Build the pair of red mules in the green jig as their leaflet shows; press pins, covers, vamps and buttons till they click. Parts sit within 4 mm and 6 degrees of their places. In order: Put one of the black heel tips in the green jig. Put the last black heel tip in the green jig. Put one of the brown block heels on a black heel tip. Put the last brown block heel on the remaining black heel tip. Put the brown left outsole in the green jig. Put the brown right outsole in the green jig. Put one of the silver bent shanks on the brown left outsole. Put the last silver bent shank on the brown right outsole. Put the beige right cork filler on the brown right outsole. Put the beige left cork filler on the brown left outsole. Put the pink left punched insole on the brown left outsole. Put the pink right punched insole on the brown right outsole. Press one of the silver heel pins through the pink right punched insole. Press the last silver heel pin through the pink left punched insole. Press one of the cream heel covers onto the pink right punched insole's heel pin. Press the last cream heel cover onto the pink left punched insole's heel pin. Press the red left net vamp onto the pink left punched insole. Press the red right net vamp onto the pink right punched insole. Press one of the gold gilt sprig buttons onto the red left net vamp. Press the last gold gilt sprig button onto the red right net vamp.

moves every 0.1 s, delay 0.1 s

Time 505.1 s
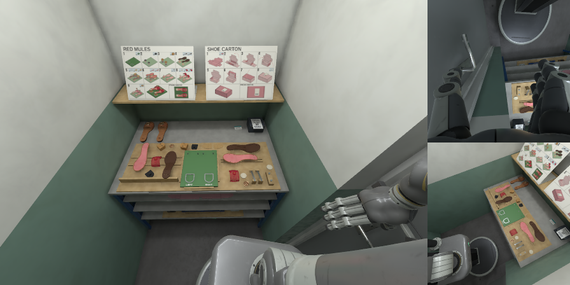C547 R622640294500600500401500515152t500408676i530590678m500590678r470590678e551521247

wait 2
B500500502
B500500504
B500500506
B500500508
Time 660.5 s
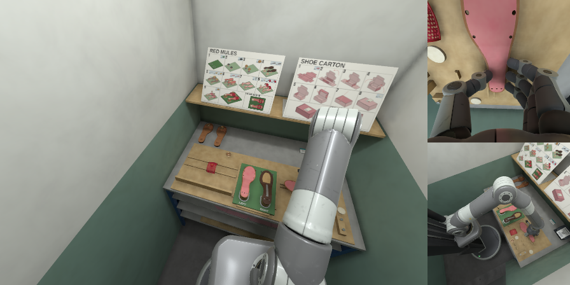C547 R645712363515599495530500595034t500472675i530528678m500528678r470529678e581568330

Rt500492501i500504500
Rt500496500i500501500
Rt500499500
Rt500501500
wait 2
R500494500
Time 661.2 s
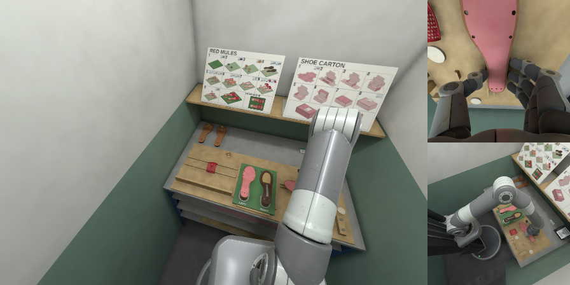C547 R645712363516599495530500595042t500466676i530532678m500531678r470531678e581568330

R500487500
R500482500
R500481500
R500484500
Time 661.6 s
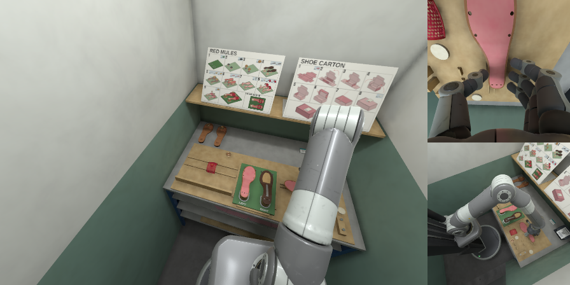C547 R645706363516599496530499595042t500466676i530532678m500531678r470531678e579564328

R500490499
R500495500
hold
R500500500
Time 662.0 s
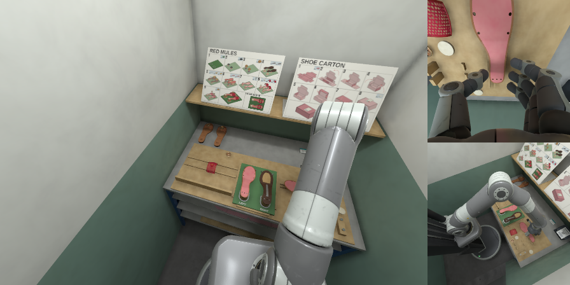C547 R644702363516599496530500595042t500466676i530532678m500531678r470531678e578562327

hold
R500501499
R500507499500499500500
R500513500500498500500
R501517500500497500500e503512507
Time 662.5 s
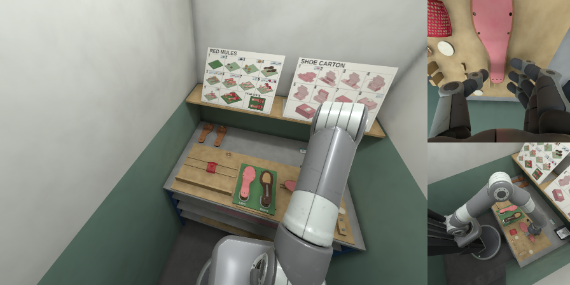C547 R644703363516599496529500596042t500466676i530532678m500531678r470531678e579563327

R501519500500497499500e503512507
R500516499e504509504
R500510500e503506502
R499505500e502503501
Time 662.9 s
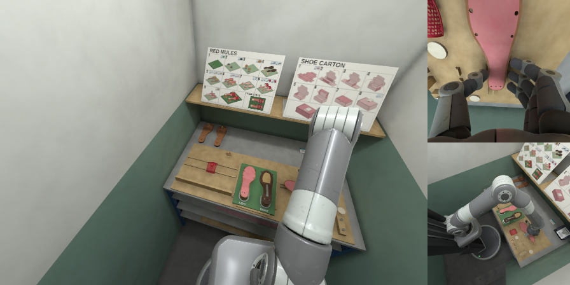C547 R645711362516599496526500597042t500466676i530532678m500531678r470531678e580568330

Re501501501
hold
Rt500504500i500496500m500496500r500496500
Rt500512500i500488500m500488500r500488500
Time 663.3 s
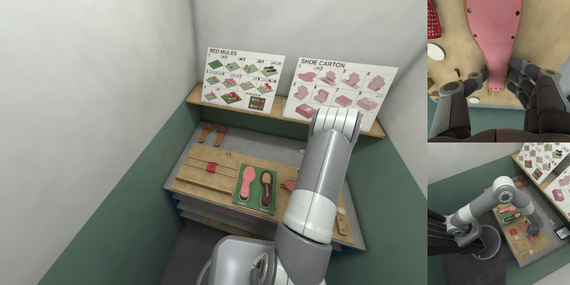C547 R645712362516599496526500597042t500466676i530532678m500531678r470531678e581568330

Rt500512500i500488500m500488500r500488500
Rt500501500i500499500m500493500r500493500
Rt500501499i500500499m500501499r500501499
Rt500502498i500500499m500502499r500501499
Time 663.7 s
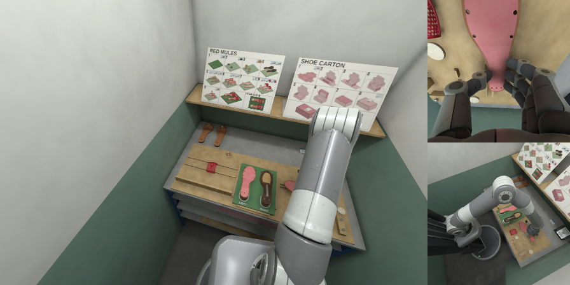C547 R645711363517599496526499597024t500474676i530524678m500521679r470522679e581568330

Rt500503498i500499499m500501499r500501499
Rt500507498i500495499m500496499r500496499
Rt500507499i500494499m500495499r500495499
Rt500507499
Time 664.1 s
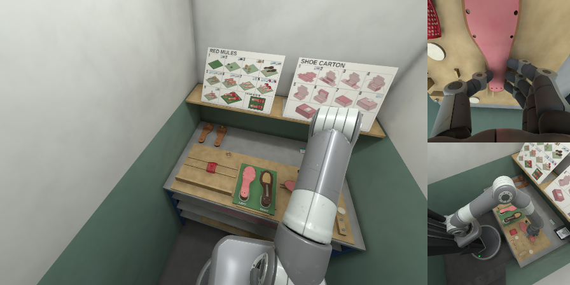C547 R645712363516599496526500597023t500477674i530524678m500522678r470523678e581568330

Ri500494499m500495499r500495499
R500500499t500508498
R500492499t500509497r500495499
R497483499500502500500
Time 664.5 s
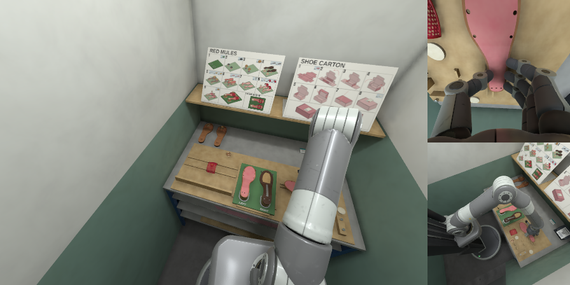C547 R645711362516599496526500597021t500477675i530523678m500521678r470522678e580567329

R486476499500511499500
R475475498499521497500
R466482498498528496500
R461490497497532495500
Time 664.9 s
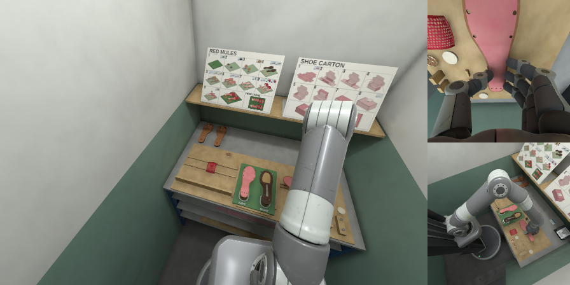C547 R637701362518598492547499588021t500477675i530523678m500521678r470522678e566561331

R460495496496533495500
R460496496496533496500e452512514
R460496496496533497500
R460496496496534497500
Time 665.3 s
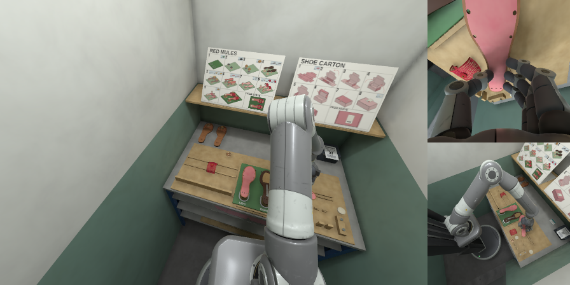C547 R619699359517596479584498554021t500477675i530522678m500521678r470522678e545565336

R461495496495534498500
R461496496494533499500
R463496496495532499500
R466498496495530500500
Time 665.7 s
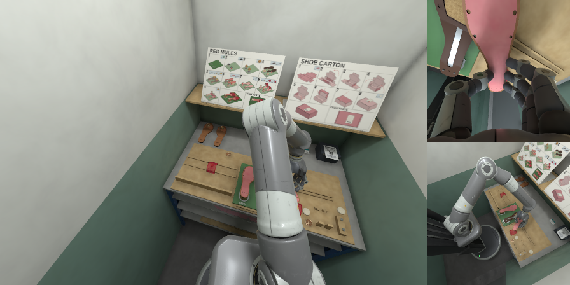C547 R601697357505594466600496506021t500477675i530522678m500521678r470522678e533569338

R471503496496526501500
R478509497496520501500
R487512498498512501500
R494512500499505501500
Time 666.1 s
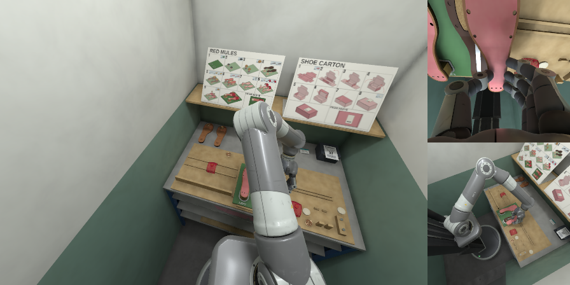C547 R589699355492592461595496471021t500477675i530522678m500521678r470522678e531574340

R499508499
hold
R500500500
hold
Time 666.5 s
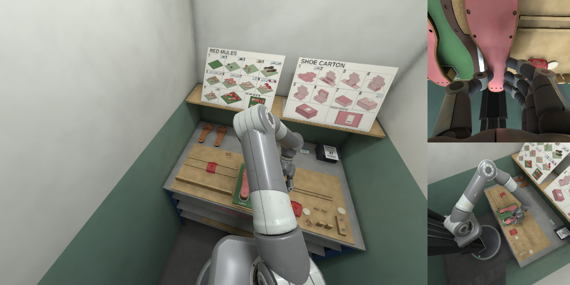C547 R588702355491591461595496468021t500477675i530522678m500521678r470522678e531575341

R499500500501500500500
R494500502
R487500504501500500500
R481502506501500500500
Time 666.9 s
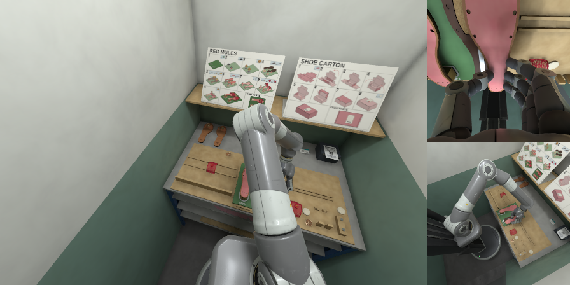C547 R587702356491592461595496468021t500477675i530522678m500521678r470522678e531575341

R480504506501500500500
R487506504501500500500e489504499
R494508502
R499508500
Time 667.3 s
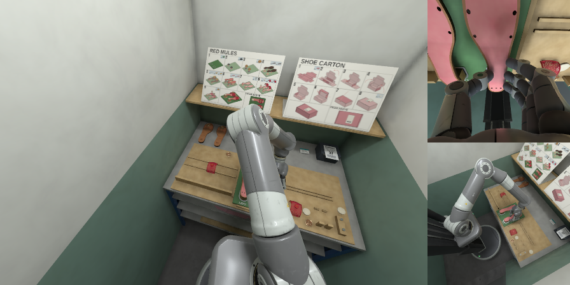C547 R580703358491592463595497468021t500477675i530522678m500521678r470522678e526575340

R500506500
R500504500
hold
hold
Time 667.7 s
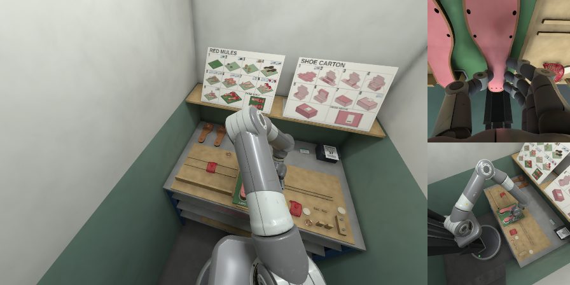C547 R580706358491592463595497468021t500477675i530523678m500521678r470522678e526577341

Rr500495498
Rt500504498i500498499m500499499r500499499
Rt500496500i500504500m500505500r500505500
Rt500490501i500508500m500510500r500509500
Rt500488501i500509500r500509500
Rt500489501i500506500r500506500
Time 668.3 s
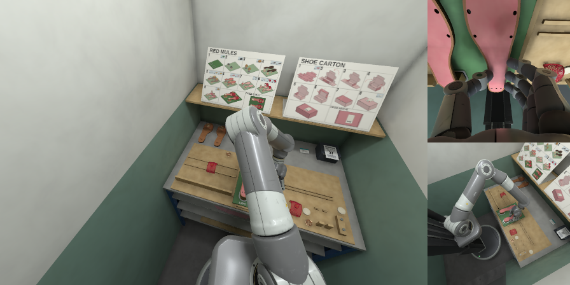C547 R580706358491592463595497468028t500474675i530526678m500526678r470526678e526577341

Rt500494500
Rt500499500
R500499500
R500493500
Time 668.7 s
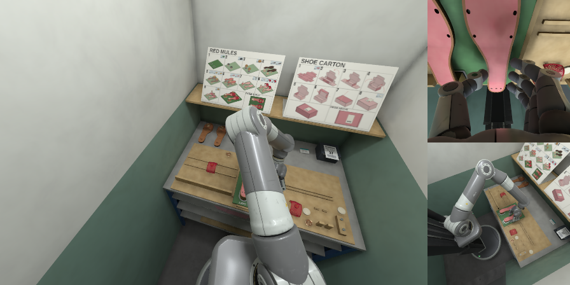C547 R580706358491592463595497468043t500465676i530532678m500531678r470532678e526577340

R500486500
R500485500
R500489499
R500494500
